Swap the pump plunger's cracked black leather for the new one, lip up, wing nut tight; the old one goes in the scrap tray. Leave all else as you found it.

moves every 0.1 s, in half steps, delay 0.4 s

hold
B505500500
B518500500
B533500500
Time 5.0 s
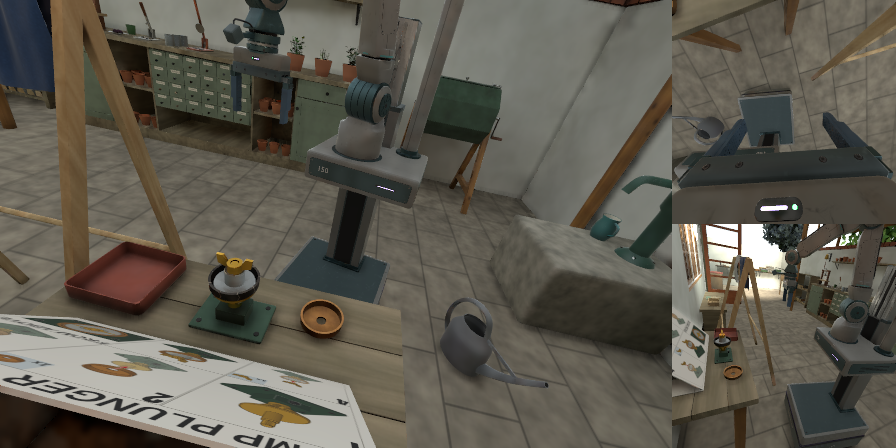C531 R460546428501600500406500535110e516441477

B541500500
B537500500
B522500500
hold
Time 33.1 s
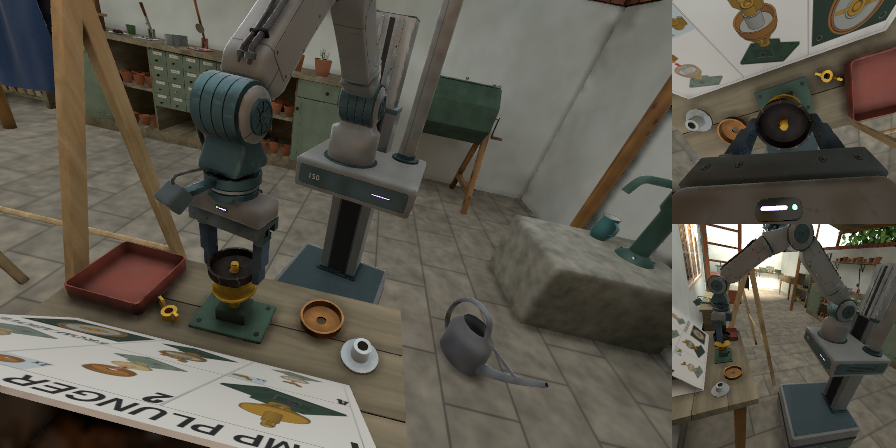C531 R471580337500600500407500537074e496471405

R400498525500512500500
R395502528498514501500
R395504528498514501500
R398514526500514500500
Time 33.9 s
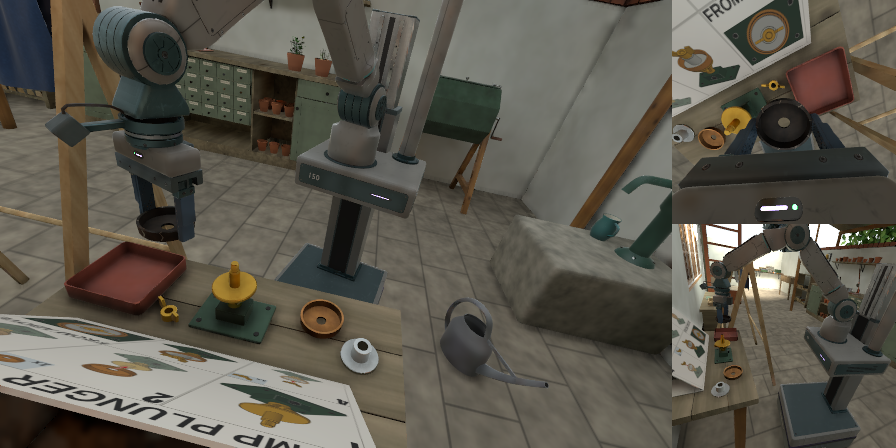C531 R441572345500600500413500550074e484471410

R486572503498510501500
R496550502498508501500
R500530500
R502514499
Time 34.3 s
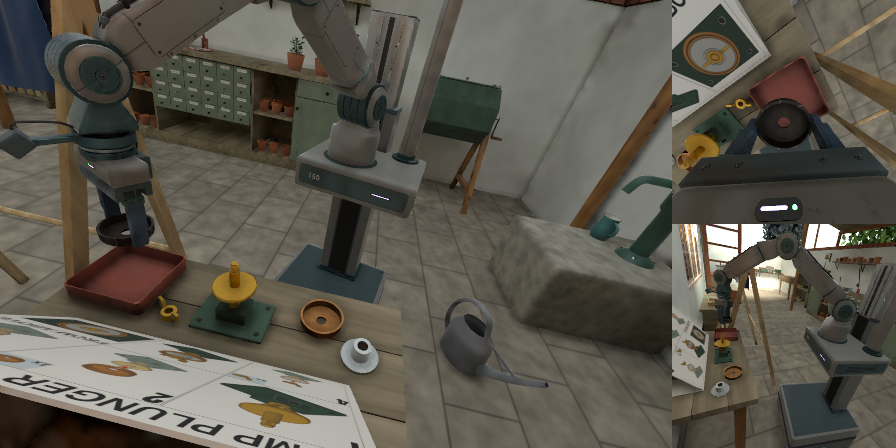C531 R424583350500600500420500560074e474481408

hold
hold
hold
hold
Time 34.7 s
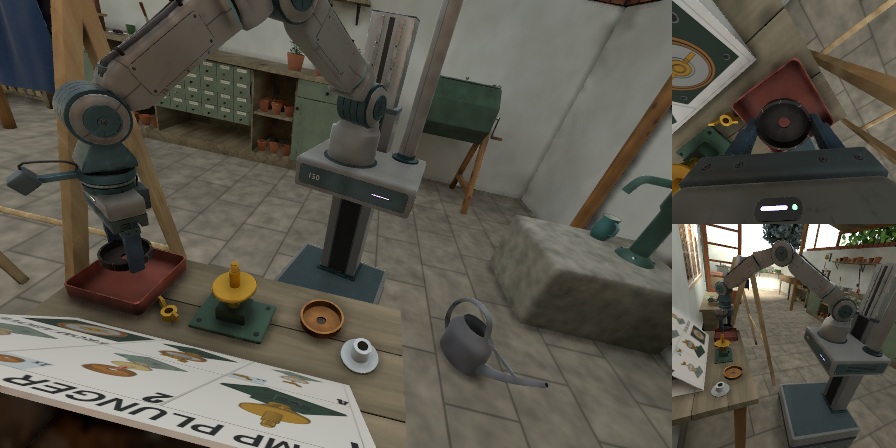C531 R423594350500600500423500564074e471487405

R500514500
R499532498
R499544498
R499544498
R499536498
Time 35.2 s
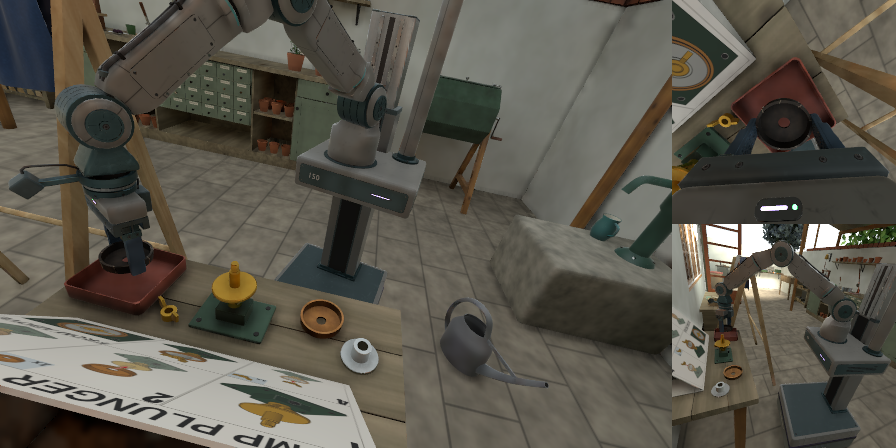C531 R423595350500600500423500564074e471487405

R500526500500500500513
R500512500
R500504500
hold
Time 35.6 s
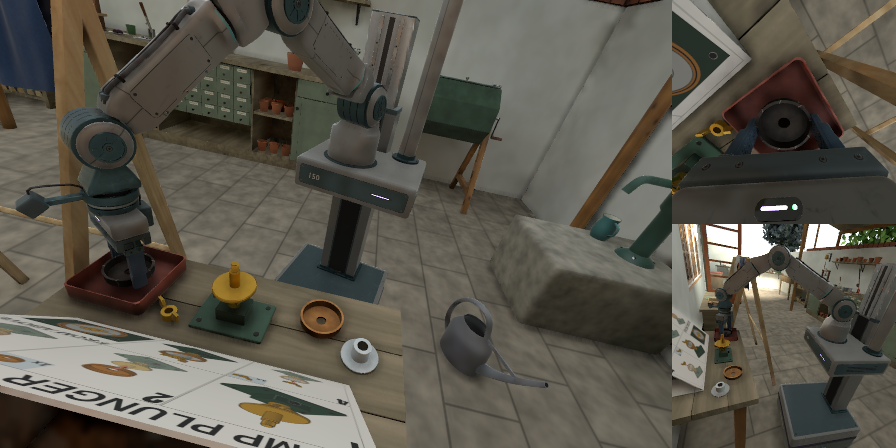C531 R422603350500600500423500564074e470492403

hold
hold
R500486500
R500470500
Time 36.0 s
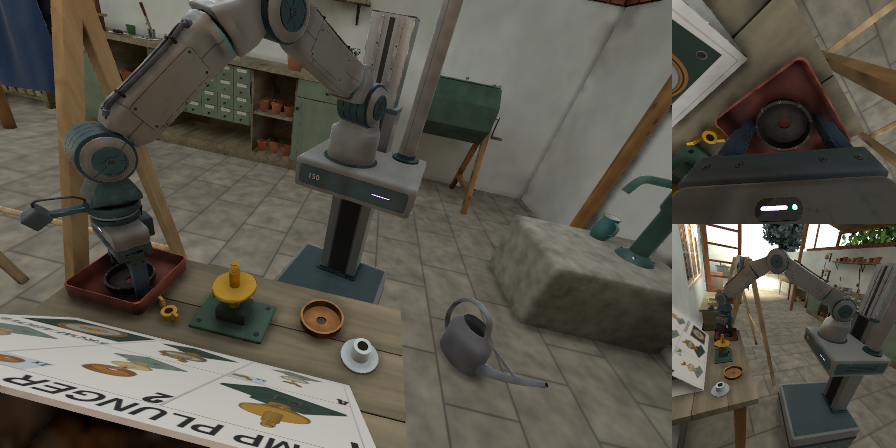C531 R422607350500600500423500564087e469494402

R500456500
R502448499
R502432499500494500500
R504416500500490500500
R519406499500486500500
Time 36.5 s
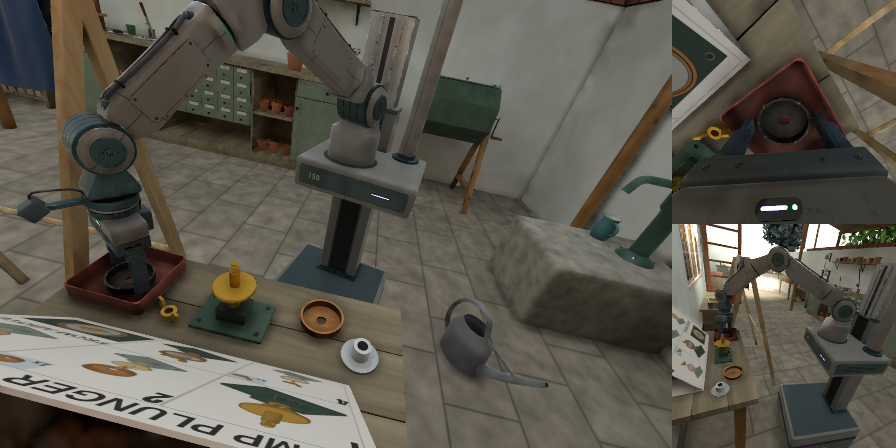C531 R422603350500600500423500564087e469492403

R540408497502484499500
R564426493502482499500
R585450491500482500500
R597474489500484500500
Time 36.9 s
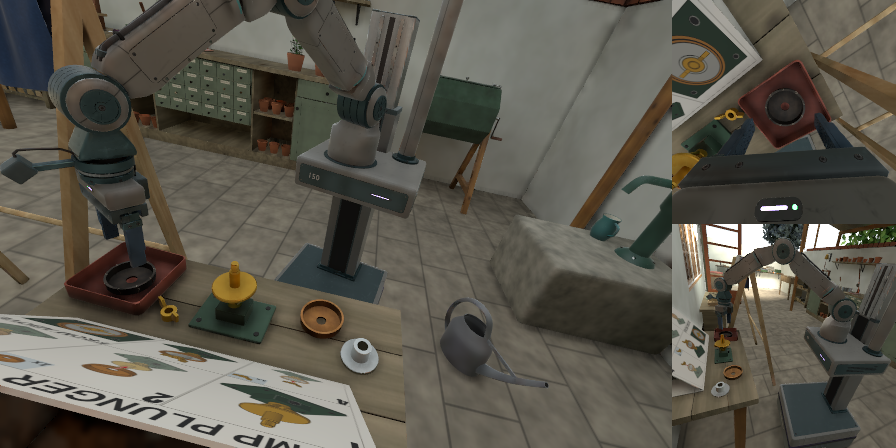C531 R423587350500600499420500560087e472484406

R603488488500486500503
R605498488502486499500
R608500489502486499500
R608500489500488500500
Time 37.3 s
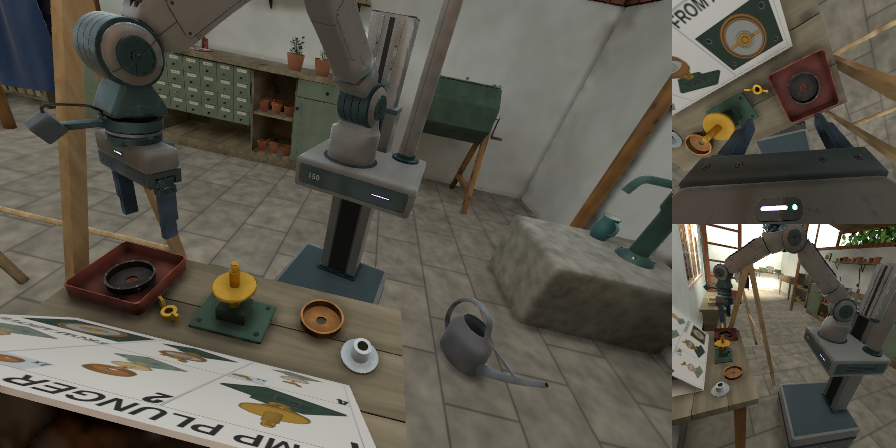C531 R438573348500600499413500549087e481472411

R606498489500488500500
R606498489500486500500
R605500488499486498500
R605504488499486498500
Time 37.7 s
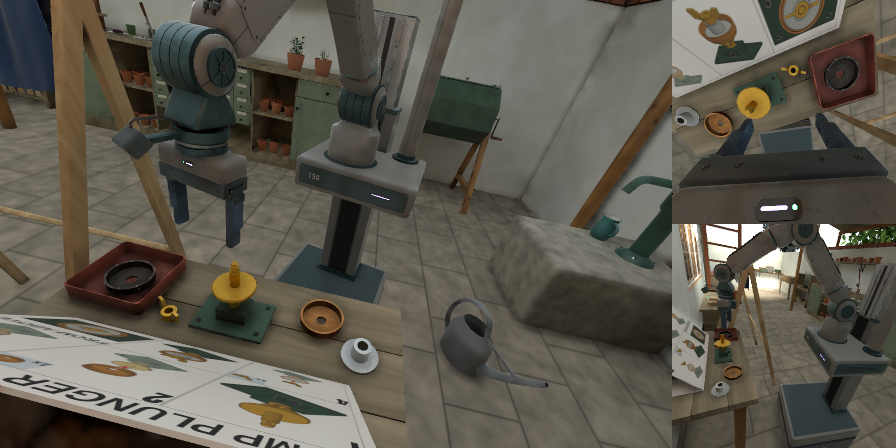C531 R461572346500600500409500540090e492466412

R603508488500486500503
R599526490500486500500
R589546492502484499500
R564570493502482499500
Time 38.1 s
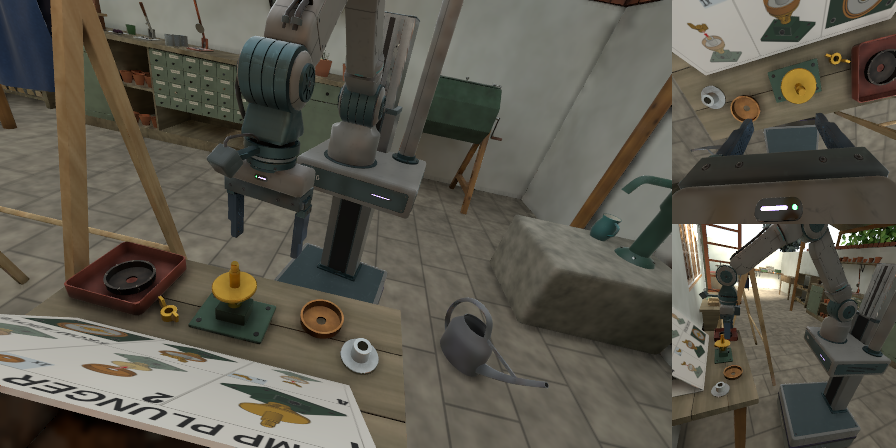C531 R484572343500600500405500531090e502463412

R542586496500484500500
R521584498499488498500
R508572499499490498500
R500550500
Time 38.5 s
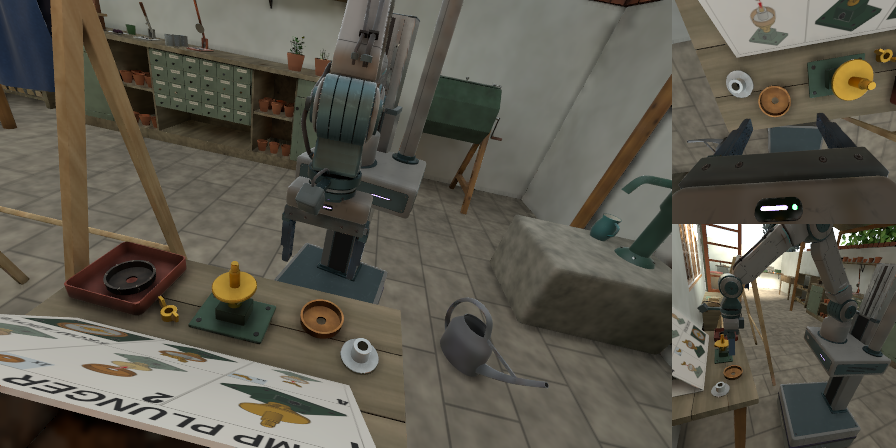C531 R504580341500600500402500520093e510464409

R500530500498496501500
R500512500
hold
hold
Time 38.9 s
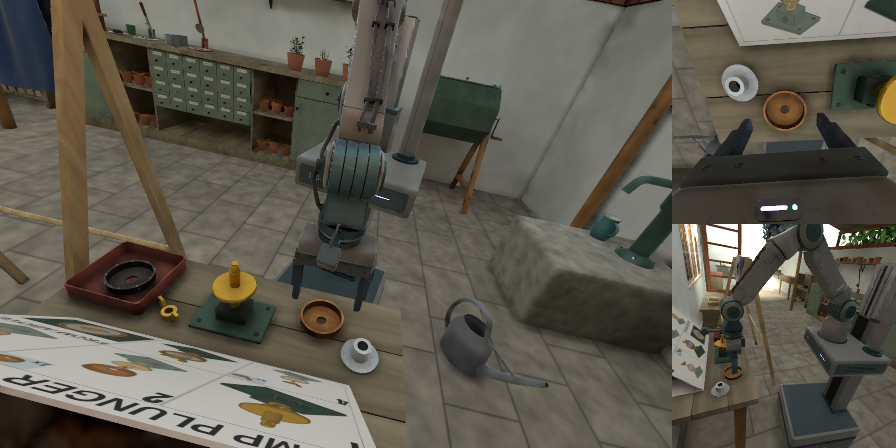C531 R508596341500600501401500511093e511472400

R498508501
R497520499
R497532499
R499536498
R500530500
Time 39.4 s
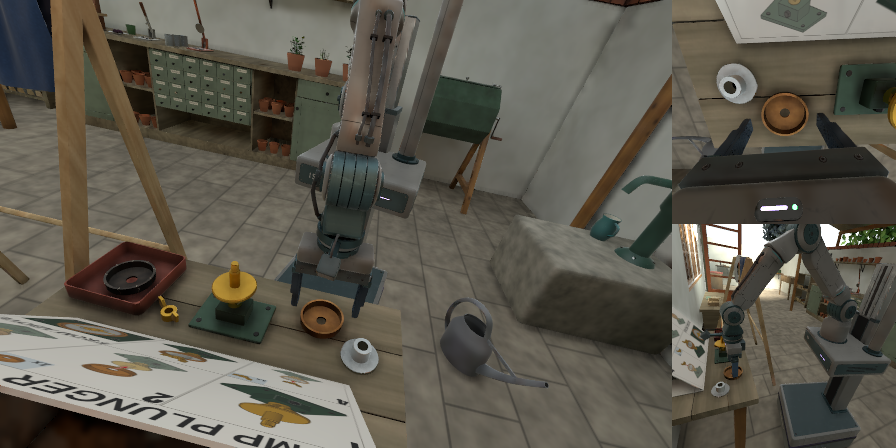C531 R508599340500600500400500510093e511474398

R500520500
hold
hold
R500500500500500500460
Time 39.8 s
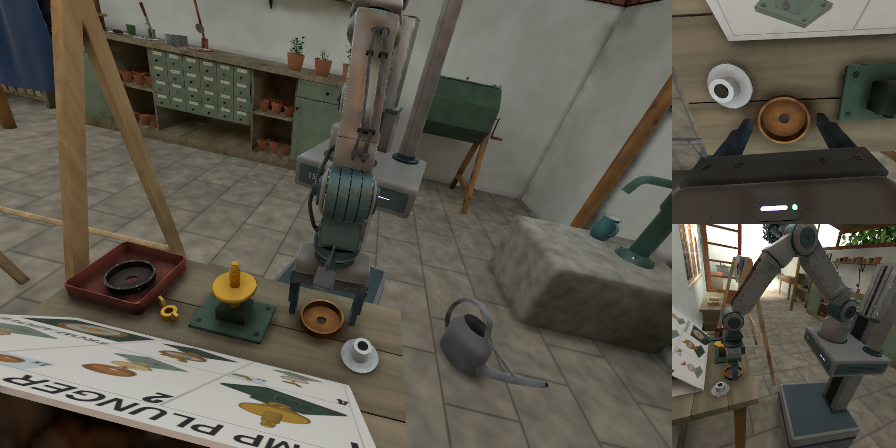C531 R507605340500600500401500510093e510478395

R500500500500500500460
R500500500500500500460
R500498500500500500490
R500500500500500500490
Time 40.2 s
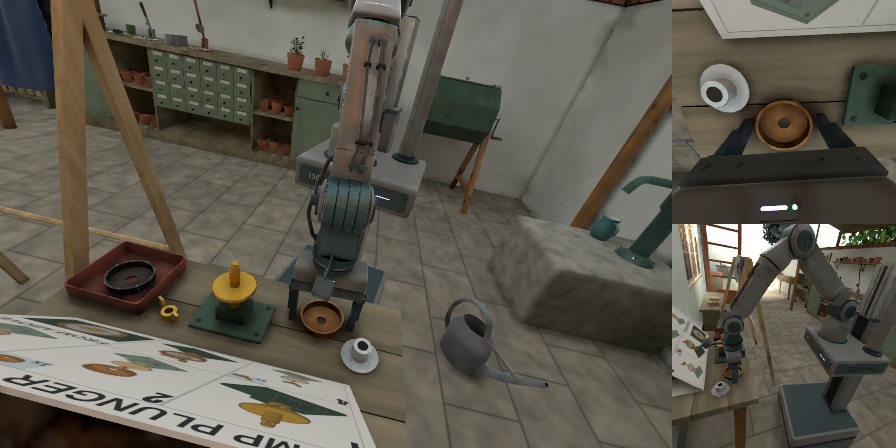C531 R507608340500600500401500510093e510479394

R500500500500500500490
hold
hold
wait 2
R500484500
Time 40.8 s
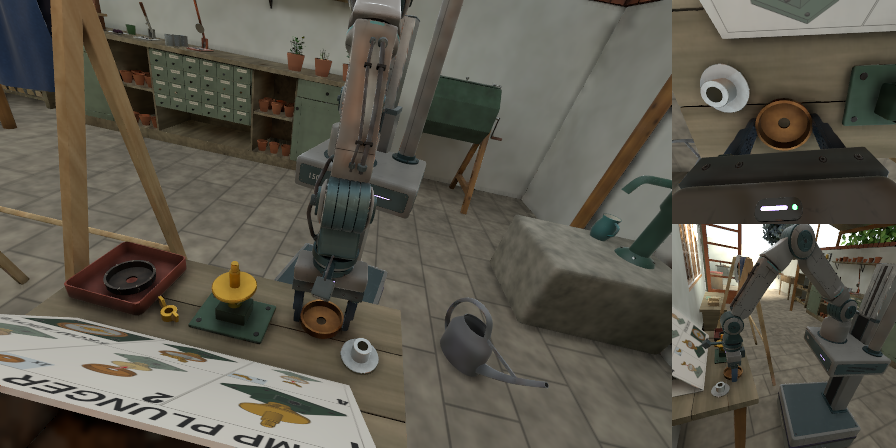C531 R507608340500600500401500510075e510480394

R500466500
R498438501
R498416501
R496400500
R489398500
R467406498
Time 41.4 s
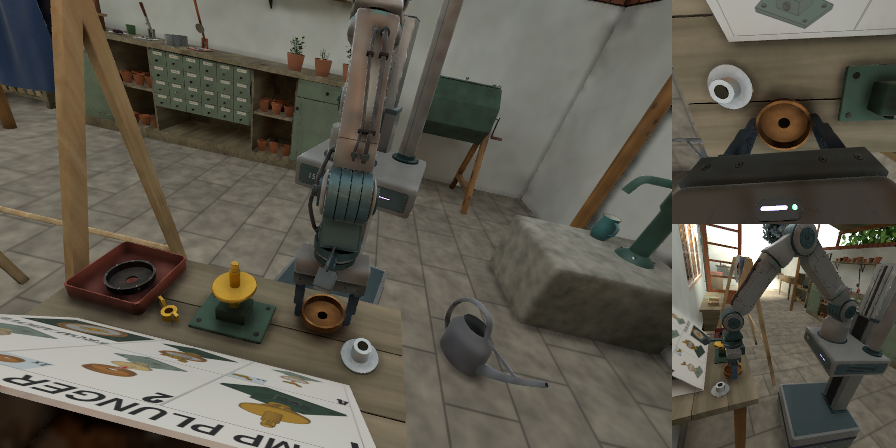C531 R507603340500600500401500510075e511477396

R445418497
R422440493
R406464491
R397486492
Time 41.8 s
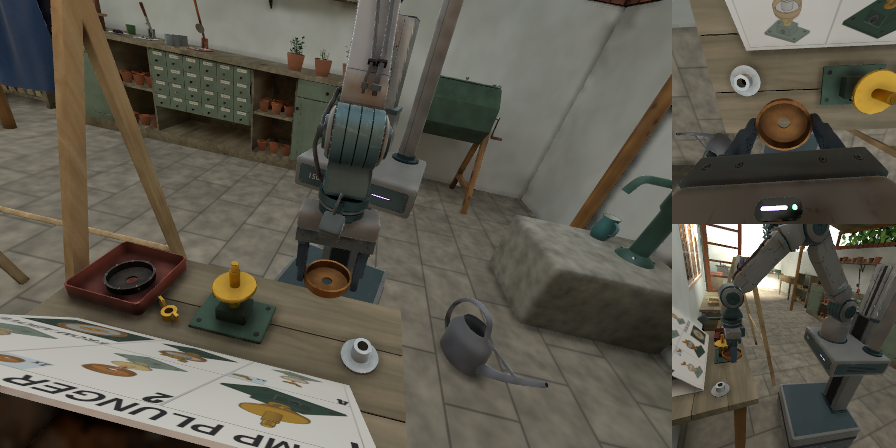C531 R506582340500600499401500510075e511467405

R399498491
R415510493
R436520496
R464522497
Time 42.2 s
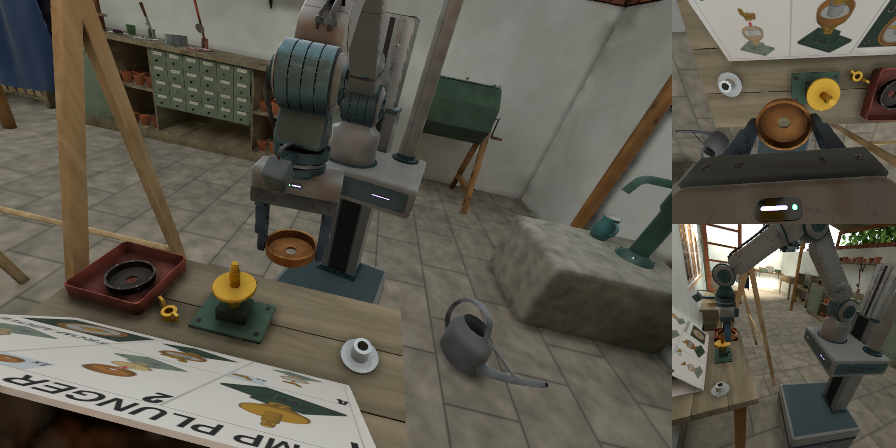C531 R488571339500600500401500510075e504463411

R487520499
R497512499
hold
hold
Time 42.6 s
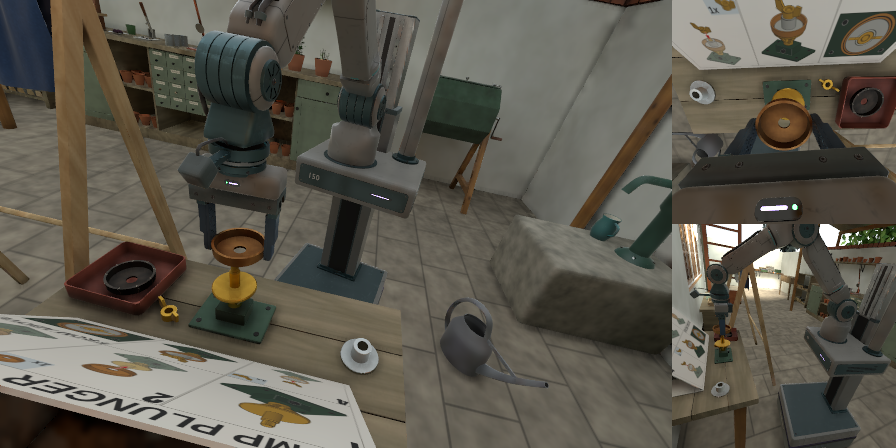C531 R471573338500600500401500510075e496467409

R501500502
R501502502
R500510500
R500518500
R500526500
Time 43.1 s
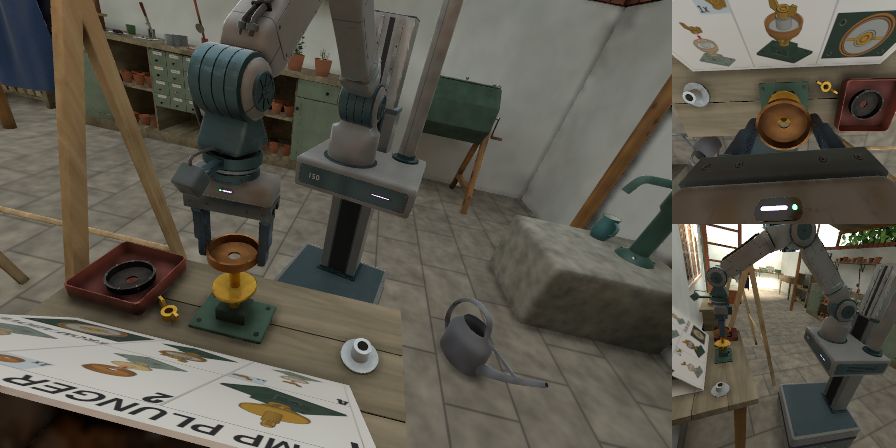C531 R471575337500600500401500510075e494469407

R500528500
R500528500
R501528502
R500528500
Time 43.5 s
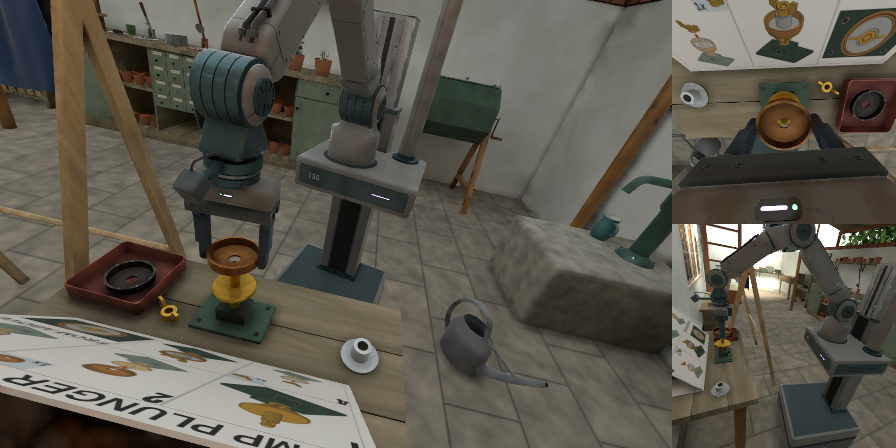C531 R471577337500600500401500510075e494470407

R500528500
R500524500
R500520500
R500510500
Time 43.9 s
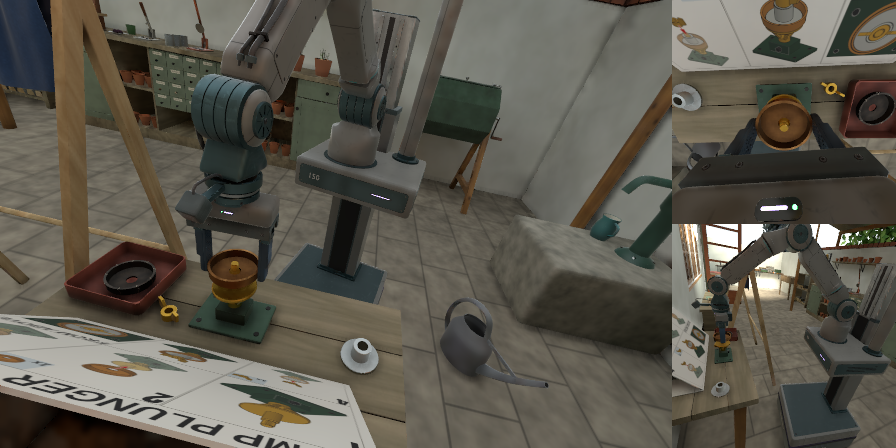C531 R471584338500600500401500510075e493472404

hold
hold
R500502500500500500516
hold
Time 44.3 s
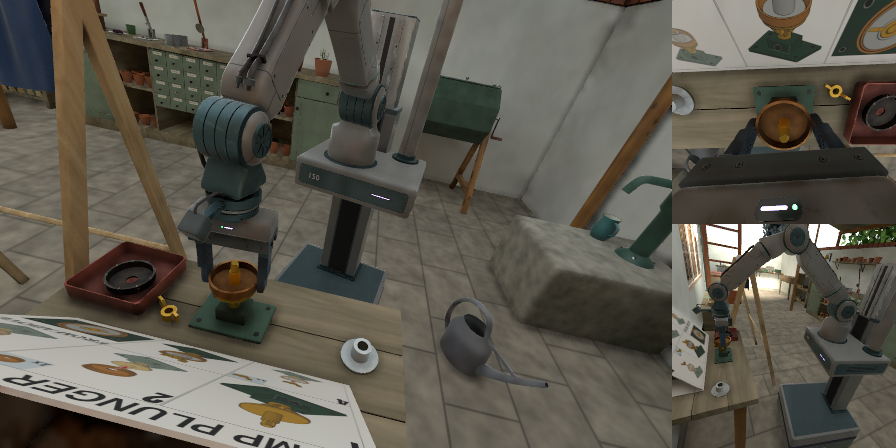C531 R471589338500600500401500510075e493475402

hold
hold
R500492500
R500478500
R500460500
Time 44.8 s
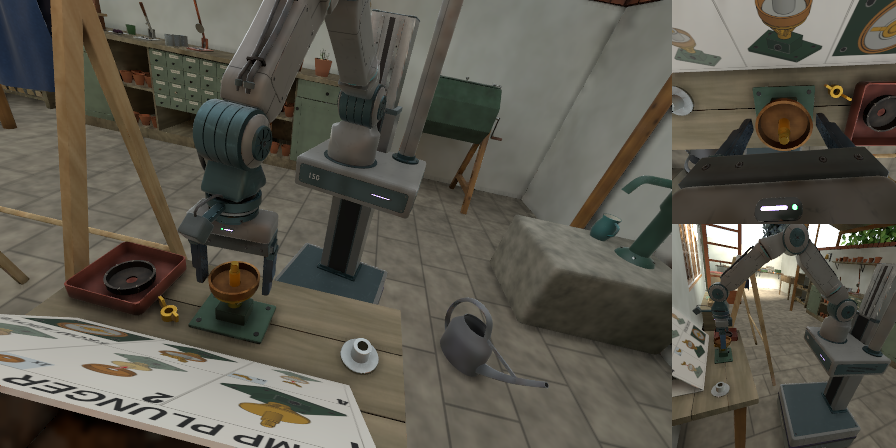C531 R471589337500600500401500510091e492475402

R500448500
R504444500500500500497
R510442498500500500497
R534454493500500500492
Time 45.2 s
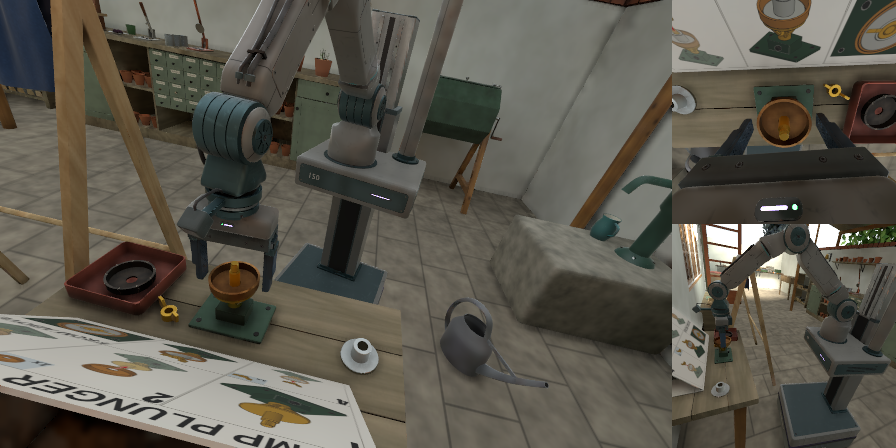C531 R471586338500600500401500510091e493474403

R567474484
R592490478500500500490
R604498475
R609500475502500499489
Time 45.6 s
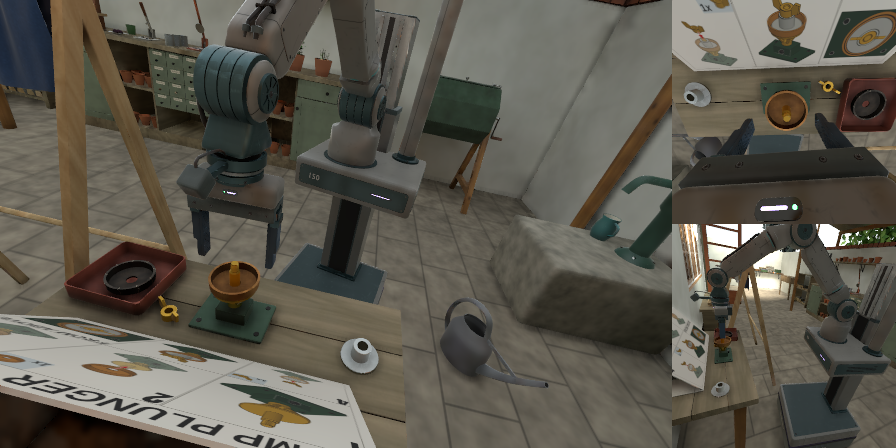C531 R472574337500600500401500510079e495469407

R611502475
R611510475500500500491
R607524476
R591548478500502500495
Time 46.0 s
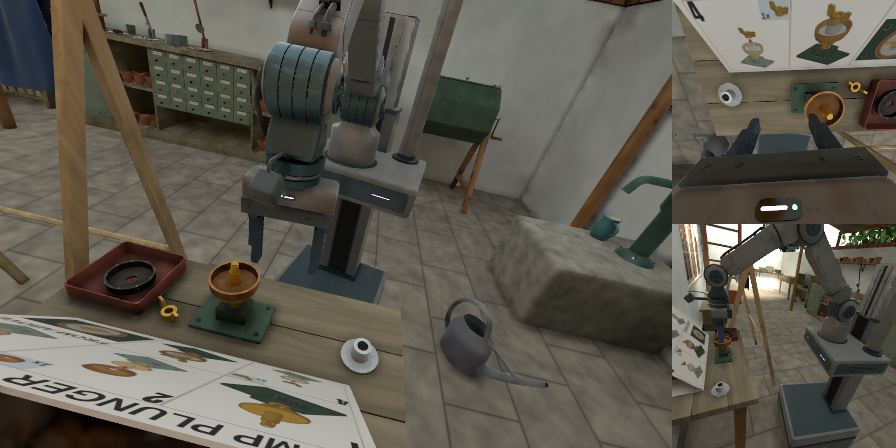C531 R492572332500600500401500510059e504467407

R569576483
R543588489
R522584495499500498500
R506568500
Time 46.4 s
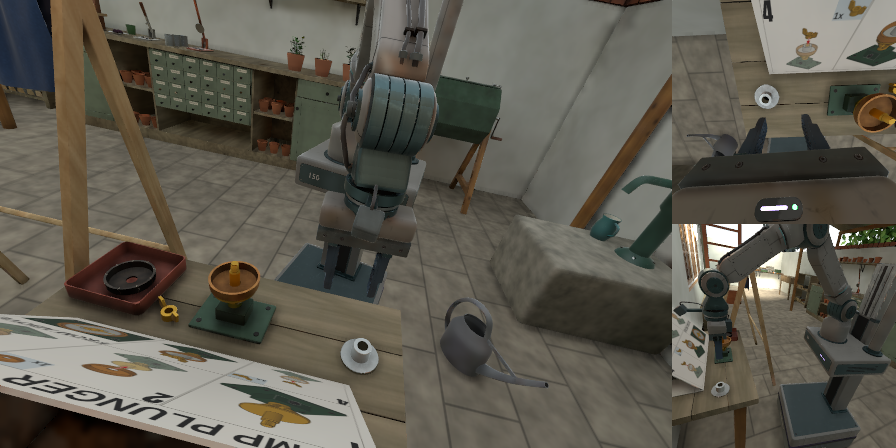C531 R516576327500600500401500510045e514470402

R501546502
R500524500
hold
hold
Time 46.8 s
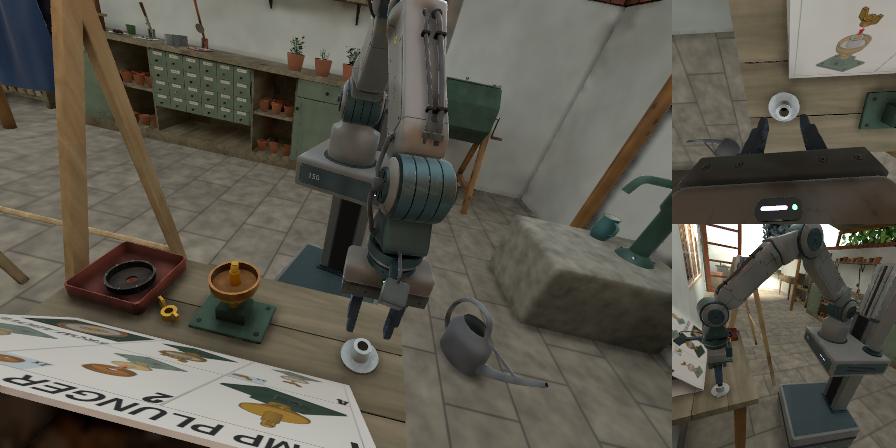C531 R524594325500600501401500511045e520479394

hold
hold
R498514501
R498526501
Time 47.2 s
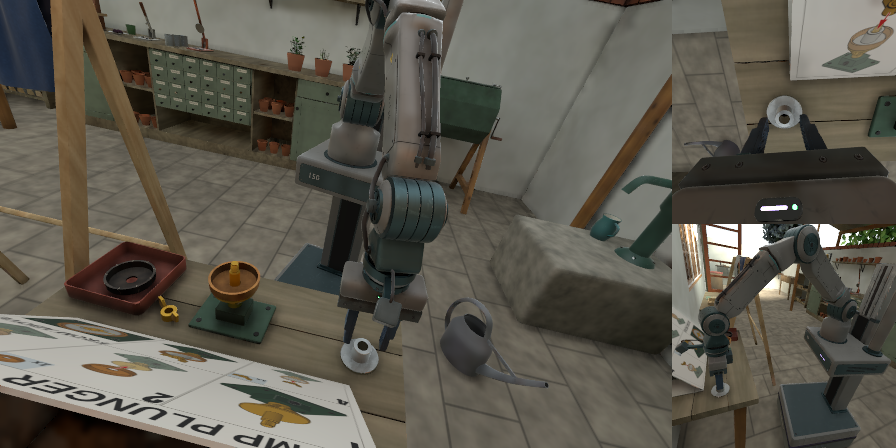C531 R524598325500600500401500511045e520483392

R498530501
R500524500
R500514500
hold
hold
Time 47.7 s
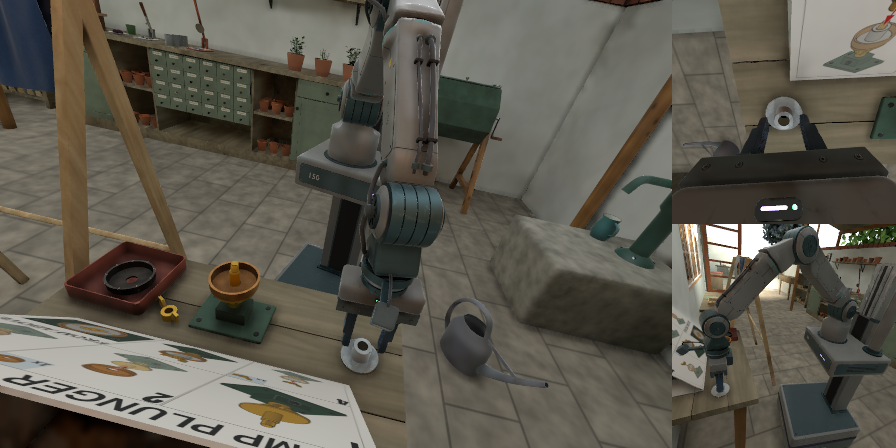C531 R523601325500600500401500511045e519484391

R500498500500500500460
R500500500500500500460
R500500500500500500467
hold
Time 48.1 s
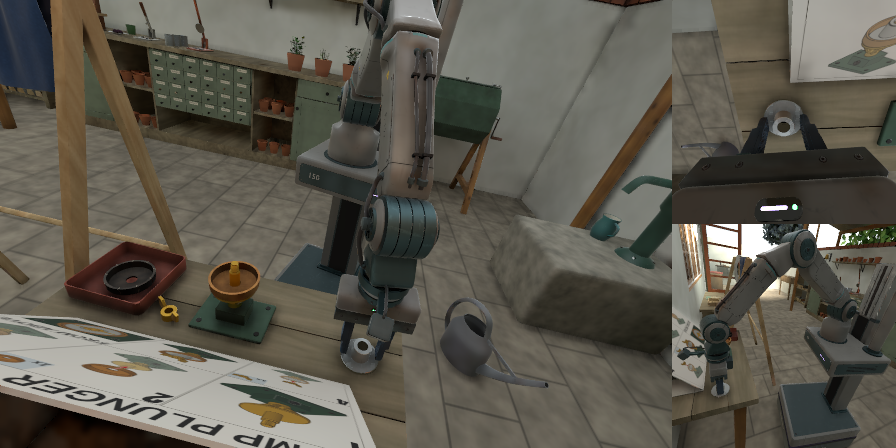C531 R523604325500600500401500511045e519486389

hold
hold
R501484502
R500464500
R500430500
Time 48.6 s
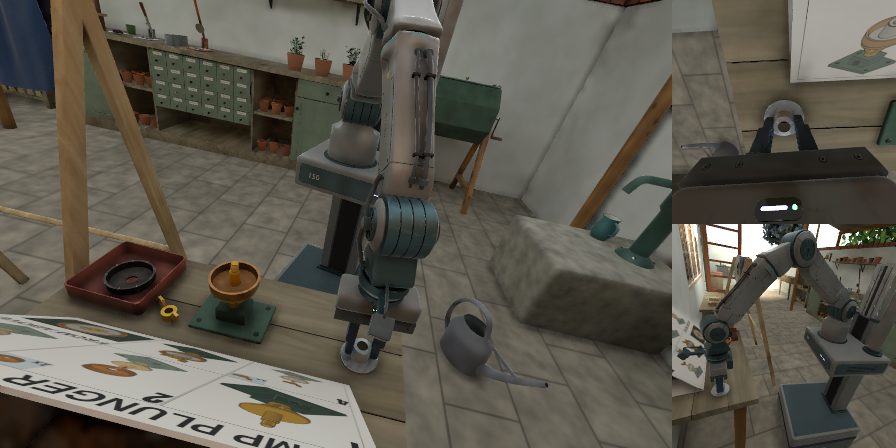C531 R523604325500600500401500511030e520486389

R498404501
R493390503
R482390503
R458404508
R435420516
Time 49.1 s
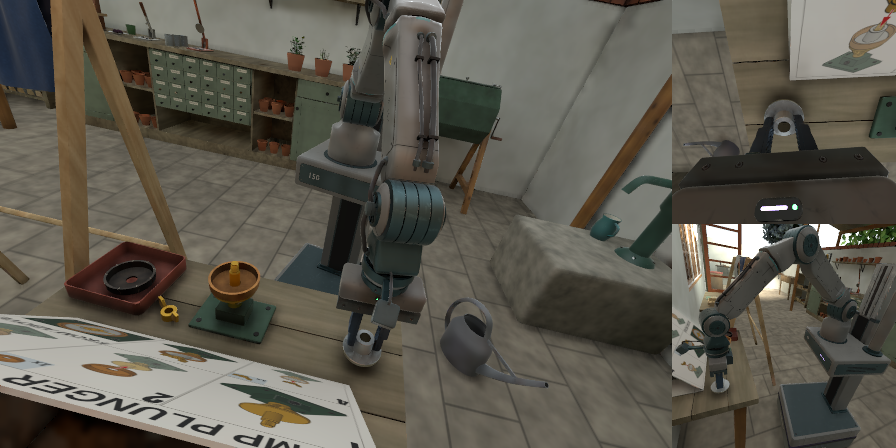C531 R523597325500600500401500511030e519482392

R411448521
R398472524
R391490525
R391496525
